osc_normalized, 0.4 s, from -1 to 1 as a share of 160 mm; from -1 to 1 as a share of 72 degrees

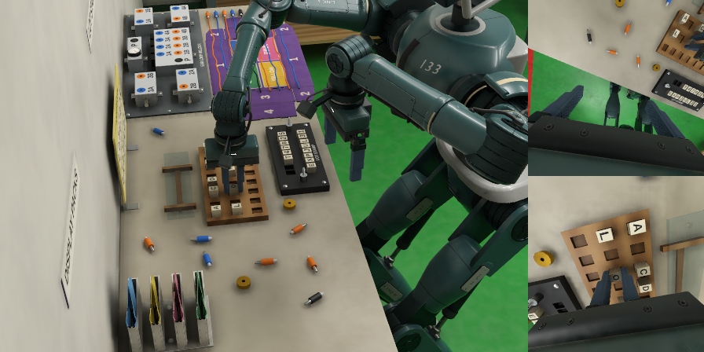R 516 -36 35, 0 -1 -100, 98 -18 1, 19. L 360 188 239, 0 0 -100, 0 -100 0, 110. Base. Camera 830 1209 1083, -23 -75 -62, -95 31 -2

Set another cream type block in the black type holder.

[-0.017, -0.002, 0.162, 0.000, 0.000, 0.000, 1.00, 0.000, 0.000, 0.000, 0.000, 0.000, 0.000, -1.00, 0.000, 0.000, 0.000]
